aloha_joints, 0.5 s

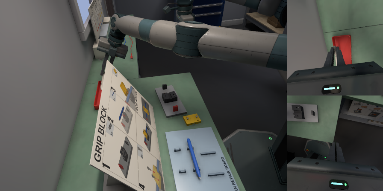R joints 100 34 -85 112 102 -97 -120, 536 -134 151, 0 0 -100, 32 -95 0, 3. L joints 97 -1 -104 39 -98 71 -31, 901 54 102, 45 14 -88, -85 -25 -47, 11. Torso joints 604. Base. Camera 498 778 597, 22 -74 -64, -97 -21 -9
[1.696, -0.012, -1.818, 0.673, -1.715, 1.244, -0.544, 0.08, 1.746, 0.598, -1.482, 1.959, 1.774, -1.690, -2.088, 0.03, 0.604, 0.000, 0.000, 0.000]

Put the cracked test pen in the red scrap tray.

[1.599, -0.016, -1.848, 0.656, -1.761, 1.146, -0.529, 0.00, 1.746, 0.598, -1.482, 1.960, 1.775, -1.690, -2.087, 0.00, 0.604, 0.000, 0.000, 0.000]
